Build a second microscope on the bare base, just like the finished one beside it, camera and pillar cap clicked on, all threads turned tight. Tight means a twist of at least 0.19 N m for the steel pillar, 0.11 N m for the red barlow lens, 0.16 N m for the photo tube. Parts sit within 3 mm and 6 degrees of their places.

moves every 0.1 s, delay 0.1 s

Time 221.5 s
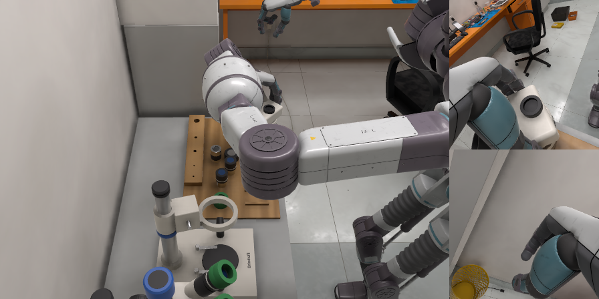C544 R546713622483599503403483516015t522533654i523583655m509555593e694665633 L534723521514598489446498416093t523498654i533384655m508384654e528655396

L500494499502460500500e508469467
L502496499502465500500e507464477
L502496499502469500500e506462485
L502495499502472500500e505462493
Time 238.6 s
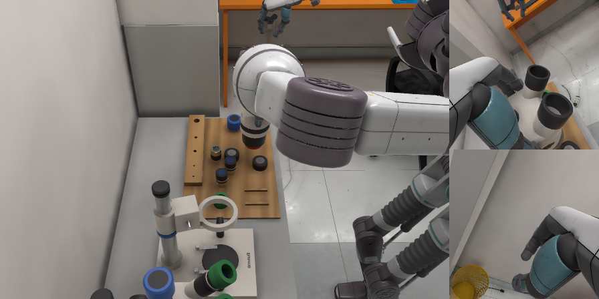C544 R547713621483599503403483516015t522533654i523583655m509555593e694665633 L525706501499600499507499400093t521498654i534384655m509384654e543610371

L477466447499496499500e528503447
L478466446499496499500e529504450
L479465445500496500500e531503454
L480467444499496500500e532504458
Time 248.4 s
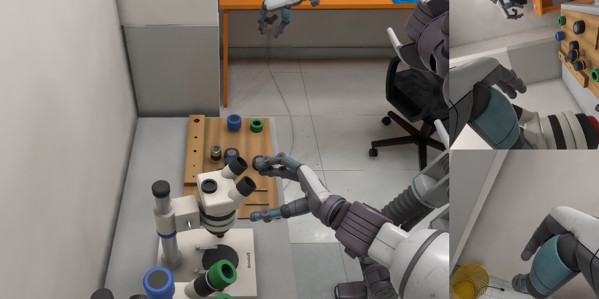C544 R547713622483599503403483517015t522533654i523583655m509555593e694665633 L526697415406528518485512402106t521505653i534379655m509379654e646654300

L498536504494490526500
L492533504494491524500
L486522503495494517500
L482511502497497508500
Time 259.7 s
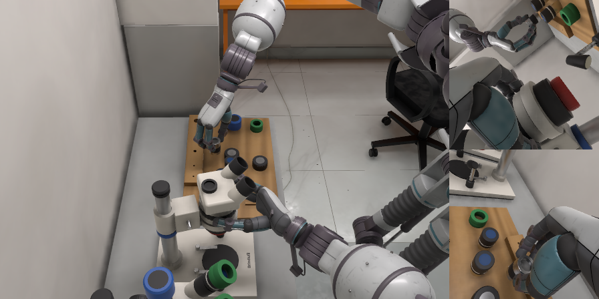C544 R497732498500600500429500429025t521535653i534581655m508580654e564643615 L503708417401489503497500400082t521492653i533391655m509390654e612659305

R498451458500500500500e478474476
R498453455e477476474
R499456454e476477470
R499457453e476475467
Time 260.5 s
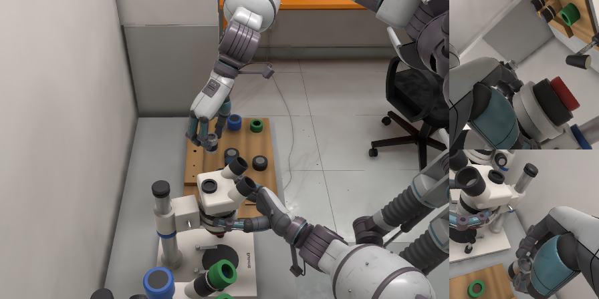C544 R496695460499600500429499429025t521535653i534581655m508580654e545623588 L503708417401489503497500400082t521492653i533391655m509390654e612658305

R500460450499501501500e483476458
R501461449e485476457
R501461448e487475455
R502464448500500501500
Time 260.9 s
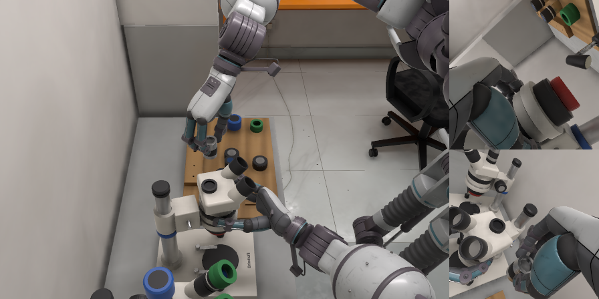C544 R496679439499600499429498430025t521535653i534581655m508580654e539612570 L503708417401489503497500400082t521492653i533391655m509390654e612658305

R502471450
R501478454499500502500
R500494465
R500506478
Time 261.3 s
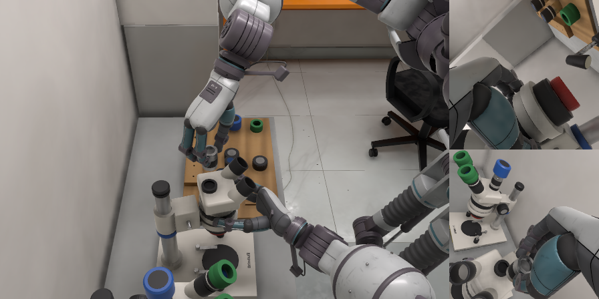C544 R496670420497600499429497430025t521535653i534581655m508580654e535607553 L503708417401489503497500400082t521492653i533390655m509390654e612659305

R500514490
R499515497
R500510500
R500504501
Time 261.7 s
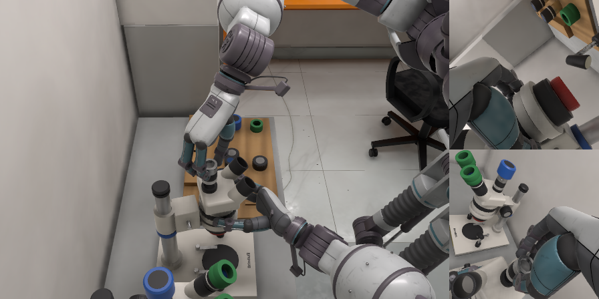C544 R496676417497600499429497430025t521535653i534581655m508580654e533610550 L503708417401490503497500400082t521492653i533391655m509390654e612659305

hold
hold
R500502501e501497499
R500503501500500499500
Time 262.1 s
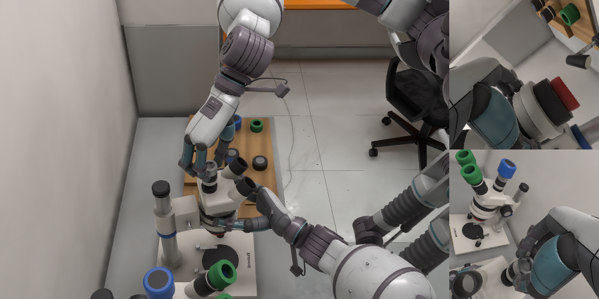C544 R496676417497600499429497430025t521535653i534581655m508580654e533610550 L503708417401490503497500400082t521492653i533391655m509390654e612659305

R500504501
R500505500
R500504500
R500503500
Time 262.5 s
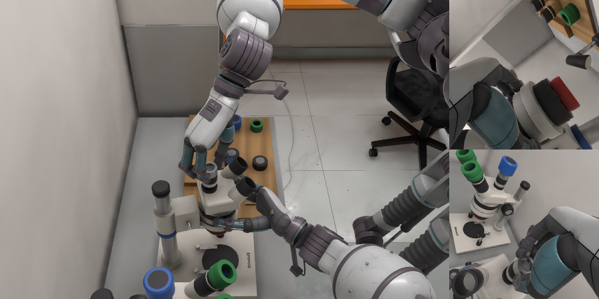C544 R496678417498600498429497430025t521535653i534581655m508580654e533610550 L503708417401490503497500400082t521492653i533391655m509390654e612658305

R500504500
R500503500
hold
hold
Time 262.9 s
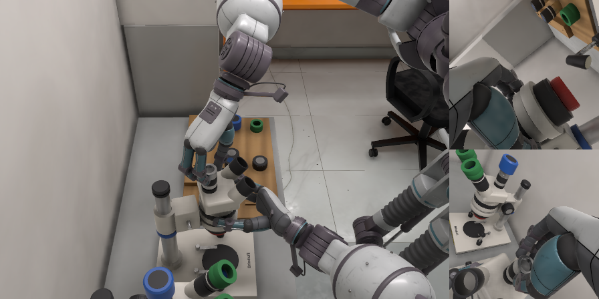C544 R496679417498600498429497430025t521535653i534581655m508580654e533611550 L503708417401490503497500400082t521492653i533391655m509390654e612658305

R501501500500511500500
R501501499500524500500
R501501498500536500500
R501501498499545500500
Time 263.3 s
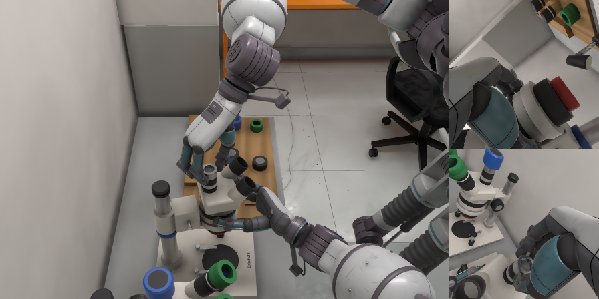C544 R496679418498600498411497454025t521535653i534580655m508580654e533607544 L503708418401489503497500400082t521492653i533391655m509390654e612658305

R501501498499550500500e503478450
R501501498500551500500
R500501498501550500500
R500501498501550500500
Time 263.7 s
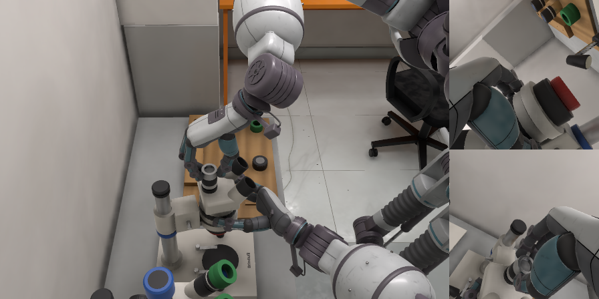C544 R496679417498600498403498522025t520535653i534580654m508580654e534600524 L503708417401489503497499400082t521492653i533391655m509390654e612658305

R500500498501551501500e495520447
R500500498500551500500e489541453
R499501498500551499500
R499501499501551499500e505511453
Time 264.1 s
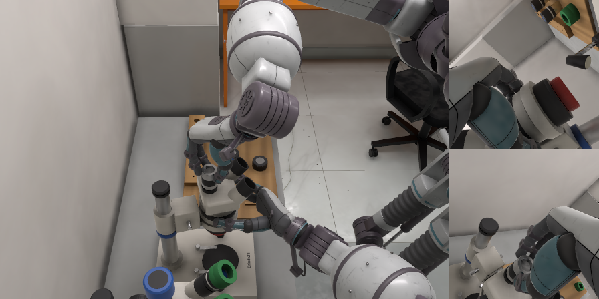C544 R496679417498600499442499581025t520535653i534580654m508580654e532611506 L503708417401490503497500400082t521492653i533391655m509390654e612658305

R500501499501550500500t504516497i498491498m501494498e515487452
R500501498500550500500e518481457
R499501499500551500500e517484462
R498501500500551499500e514493468
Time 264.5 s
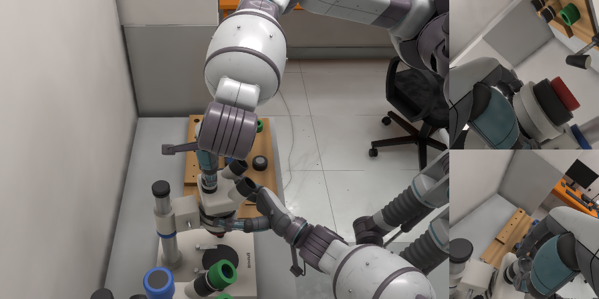C544 R496679417498600501509499600025t521535653i534580655m509580654e538606489 L503708417401489503497500400082t521492653i533391655m509390654e612658305

R498501500499551499500e509499477
R498501500499550500500
R498501500499550500500e490521505
R498501501499550499500e480533521 Lt501473497m500513499
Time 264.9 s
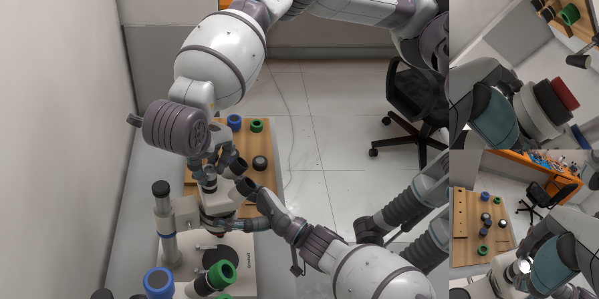C544 R496679416498600501572500569025t521535653i534581655m509581654e539609484 L503708417401489503497500400082t521493653i533391655m509390654e612658305

R498501502498551499500e473542537
R498501502498551499500e474544548
R499501502498551499500
R499501502498551499500e485518556
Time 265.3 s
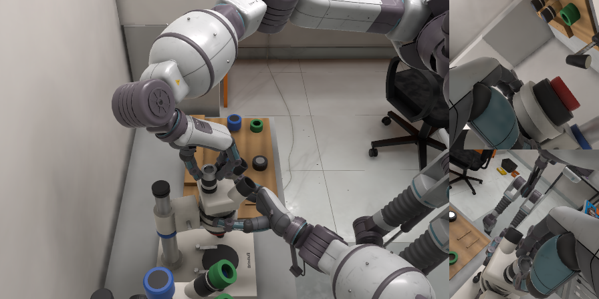C544 R496679417499600501600501505025t521535653i534581655m509581654e529623501 L503708418401490503497500400082t521492653i533391655m509390654e612658305

R500501501498551499500e489512562
R500501502497551499500
R500500502497551499500
R500500502497551500500
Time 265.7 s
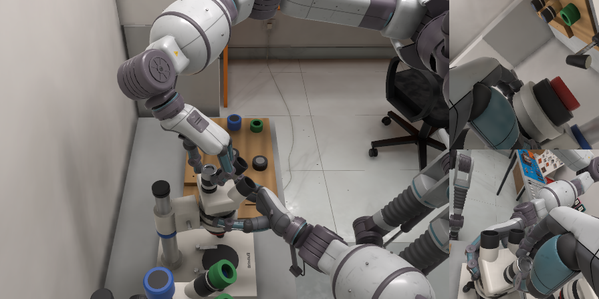C544 R496679417500600501578501438025t521535653i534581655m509580654e527623525 L503708418401489503497500400082t521492653i533391655m509390654e612658305

R501500501497551500500
R501501501497549500500
R501500501497539500500e516463533
R501500501497528500500
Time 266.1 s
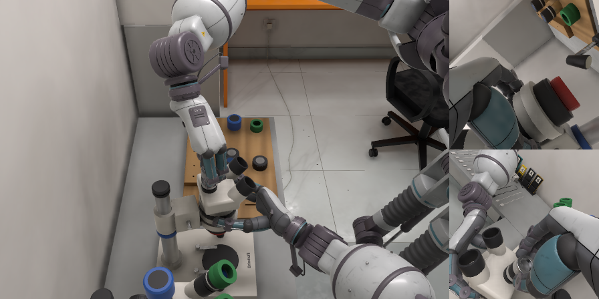C544 R496679418499600500523500403025t521535654i534581655m509580654e532611543 L503708418401489503497499400082t521492653i533391655m509390654e612658305

R501500500498515500500t504515496i498490497
hold
hold
hold
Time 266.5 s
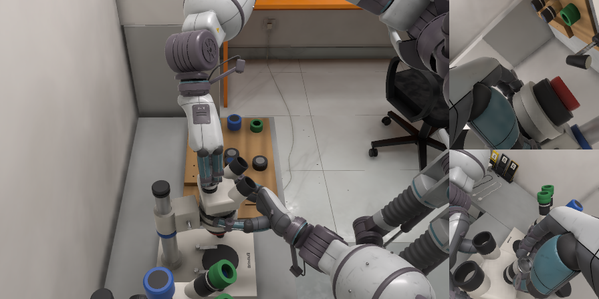C544 R496679417499600498511499401025t521535653i533581655m509580654e534606545 L503708417401489503497500400082t521492653i533391655m509390654e612658305

Rt502508499i499495499m500496499
Rt499500500i500499500m500499500
R500501500t500499500i500501500m500501500
hold
Rt500499500i500501500m500501500
Ri500501500m500501500
Rt500495500i500505500m500505500
